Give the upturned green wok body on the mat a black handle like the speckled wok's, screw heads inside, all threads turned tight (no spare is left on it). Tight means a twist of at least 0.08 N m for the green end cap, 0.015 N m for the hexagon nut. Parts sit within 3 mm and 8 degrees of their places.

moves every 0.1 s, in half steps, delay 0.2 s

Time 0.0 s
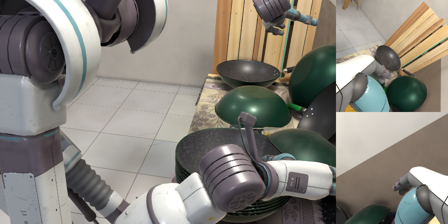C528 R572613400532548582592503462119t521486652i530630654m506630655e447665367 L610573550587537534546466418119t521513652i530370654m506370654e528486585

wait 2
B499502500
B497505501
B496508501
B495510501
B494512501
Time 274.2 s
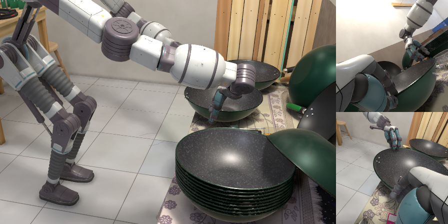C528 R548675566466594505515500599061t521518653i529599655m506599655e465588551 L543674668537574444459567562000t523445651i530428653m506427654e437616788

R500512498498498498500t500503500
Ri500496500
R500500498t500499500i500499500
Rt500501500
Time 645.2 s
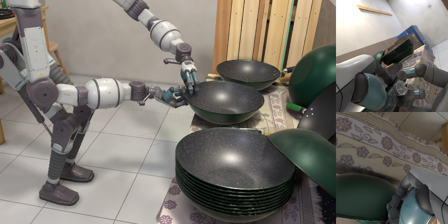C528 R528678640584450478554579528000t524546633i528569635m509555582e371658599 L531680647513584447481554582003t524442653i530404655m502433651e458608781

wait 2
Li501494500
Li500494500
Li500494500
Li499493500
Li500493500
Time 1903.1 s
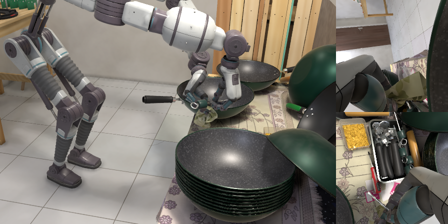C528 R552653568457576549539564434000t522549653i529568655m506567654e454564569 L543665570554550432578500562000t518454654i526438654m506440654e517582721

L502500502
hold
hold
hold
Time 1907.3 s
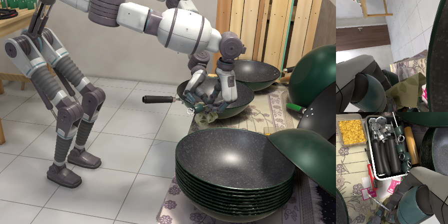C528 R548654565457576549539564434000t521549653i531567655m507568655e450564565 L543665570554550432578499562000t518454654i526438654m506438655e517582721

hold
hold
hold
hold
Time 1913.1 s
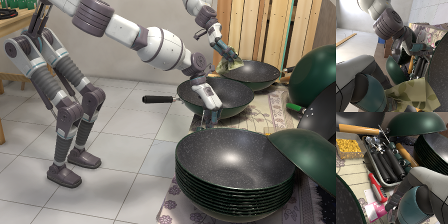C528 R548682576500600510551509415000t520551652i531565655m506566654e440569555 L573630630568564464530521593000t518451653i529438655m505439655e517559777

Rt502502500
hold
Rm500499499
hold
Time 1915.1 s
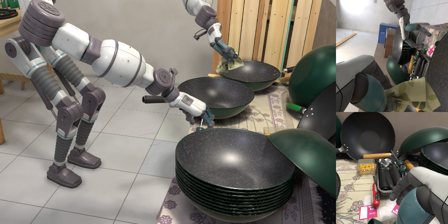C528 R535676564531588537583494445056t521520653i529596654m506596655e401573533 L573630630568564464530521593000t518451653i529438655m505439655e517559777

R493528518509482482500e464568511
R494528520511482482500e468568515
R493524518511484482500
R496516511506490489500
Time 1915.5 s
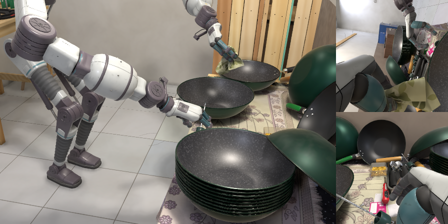C528 R534681568536581547589486456056t521520653i529596654m506596655e393587535 L573630630568564464530521593000t518451653i529438655m505439655e517559777

hold
hold
hold
R500502500t500503500m500499500
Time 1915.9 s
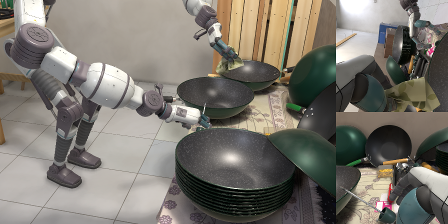C528 R534683570538578551590482460056t521520653i529596654m506596655e392591536 L573630630568564464530521593000t518451653i529438655m505439655e517559777

R503508504t500505500i500497500m500496500
R506512509i500496500m500495500
R508514511t500501500i500499500m500499500
R510514508t500505499i500498500m500499499
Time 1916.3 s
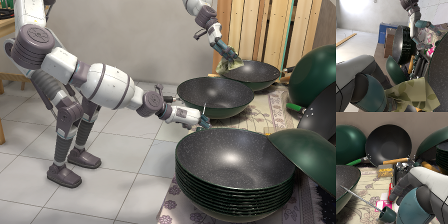C528 R534684571538578551590483460049t521524653i529594654m506593655e392592537 L573630630568564464530521593000t518451653i529438655m505439655e517559777

R510514508502500500500t500501500i500499500m500499500
R508514509t500501500i500499500
R508516509t500505500i500496500m500497500
R508514509t500499500i500499500m500499500
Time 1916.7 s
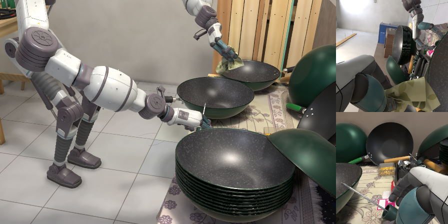C528 R536687573538577552590483460046t522526653i529592654m506592655e395595539 L573630630568564464530521593000t518451653i529438655m505439655e517559777

R504510507
Rm500501500
R500500500
hold
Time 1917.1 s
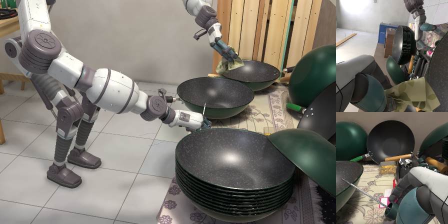C528 R537690574538577551590483460045t521526653i529591654m506590654e396597540 L573630630568564464530521593000t518451653i529438655m505439655e517559777

hold
hold
R502498500
hold
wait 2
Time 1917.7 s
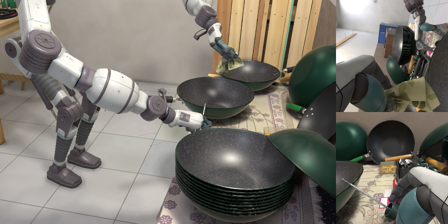C528 R537689574538577551590483460046t521525653i529591654m506591654e396597540 L573630630568564464530521593000t518451653i529438655m505439655e517559777

Rt500503500i500497500m500497500
R500502500t500505500i500496500m500495500
Rm500495500
Rt500504500i500496500m500495500
Rt500504500i500496500m500495500
Ri500496500m500495500
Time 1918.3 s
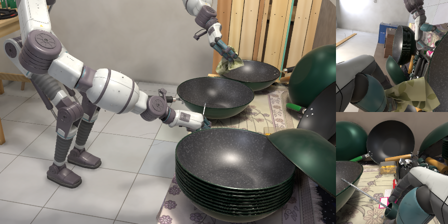C528 R537689574538577551590483460036t522530653i529587654m506586654e396597540 L573630630568564464530521593000t518451653i529438655m505439655e517559777

Rt500504500i500496500m500495500
Rt500499500i501496500m500501500
Rt500501500i501500500m500499500
Rt500508498i500497499m500497498
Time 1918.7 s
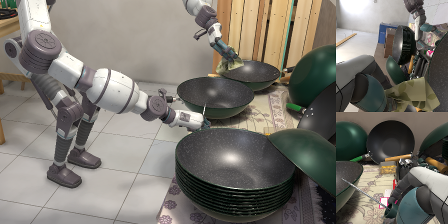C528 R537689574538577551590483460031t522531653i530583655m506582655e396597540 L573630630568564464530521593000t518451653i529438655m505439655e517559777

Rt501516496i500493498m500494498
Rt501519495i499490497m500493497
R500498500t501517496m500494498
R500492498m500493498
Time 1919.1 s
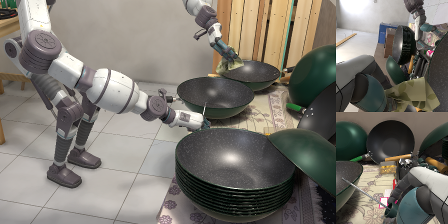C528 R537690574538577551590483460029t522533653i530583654m506582654e396597540 L573630630568564464530521593000t518451653i529438655m505439655e517559777

R499484496
R496474493
R496470491
R496464489e489478486
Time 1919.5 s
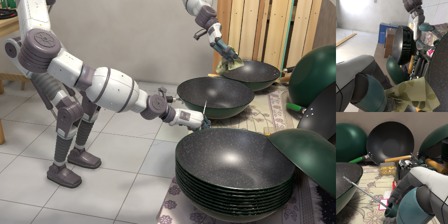C528 R537686573538577551590483460028t522534653i529582654m505582654e395595539 L573630630568564464530521593000t518451653i529438655m505439655e517559777

R496462489e487478486
R496476493e494482489
Re499492496
hold
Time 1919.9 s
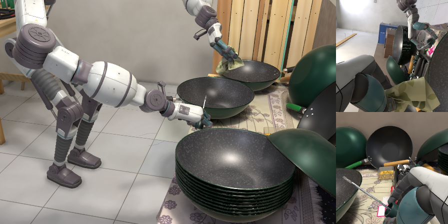C528 R536679571538577551590483460028t522534653i529582654m505582654e393590536 L573630630568564464530521593000t518451653i529438655m505439655e517559777

hold
hold
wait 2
R484488491502506508500
R466478482503512516500
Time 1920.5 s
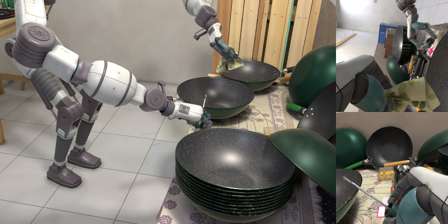C528 R536679571538577551590483460028t522533653i529582654m505582654e393590536 L573630630568564464530521593000t518451653i529438655m505439655e517559777

R455472480504514520500
R452476485506514521500 L499500496498498500500
R455476487506514521500 L508504478496488503500
R453480489506512521500 L518512458497478507500
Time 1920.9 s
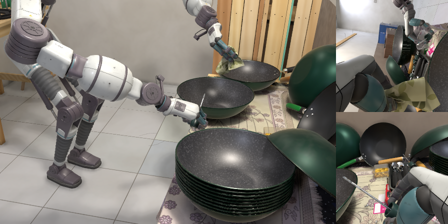C528 R529675568533580550587494452028t522534653i529582654m505582654e387582531 L573630630568564464530521593000t518451653i529438655m505439655e517560777

R451480489504512522500 L520512447496474509500
R447480490505512524500 L520510445493472507500
R444482497505510524500 L520510447493472507500
R447480498505510524500 L520510449493472507500
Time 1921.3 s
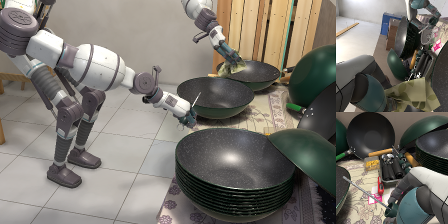C528 R518671565526582551582509443028t522534653i529582654m505582654e380574527 L577632622569567473514525596000t518451653i529438655m505439655e518570767

R445484501505510524500 L522510447495472507500
R444486503505510524500 L522510447495470507500e502534426
R442488507505508525500 L520508447493470507500
R440488508505508525500 L520510447493472507500
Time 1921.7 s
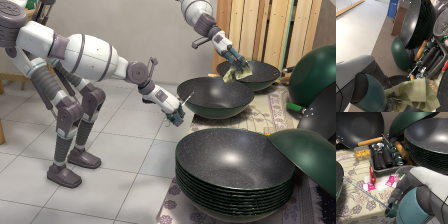C528 R506667565516584552574525437028t522534653i529582654m505582654e374568525 L582635611569571485492529596000t518451653i529438655m505439655e518578752

R441490512503508526500 L520516449495474507500
R442490514503506526500 L520516449495474507500
R440492518503506526500t500516496i500490498e491480496 L519522451495476505500
R438492518503506526500 L518526456495478505500
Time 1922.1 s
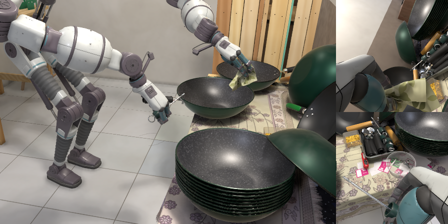C528 R492665567505584554563539433028t522534653i529582654m505582654e370564524 L586638601566575496471531591000t518451653i529438655m505439655e517585736

R439492520503504526500 L518528458497478505500e485518425
R439494522501504526500 L518530458497480505500
R440496524501504526500 L518532456497480505500
R440496526501504526500 L518534458495480505500
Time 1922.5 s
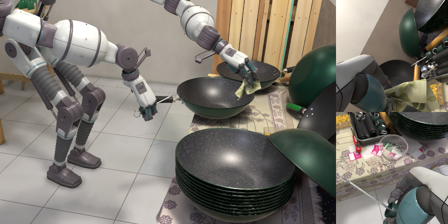C528 R476663572490583556550552431028t521534653i529582654m505582655e367561523 L590644590562578505454532583000t518451653i529437655m505439655e514589719

R438494527502502528500 L518532456495480505500
R438494529502502528500e506490499 L518532458497480505500
R439494531501502526500 L516532460497480505500
R439492531499500527500 L514536467497480505500
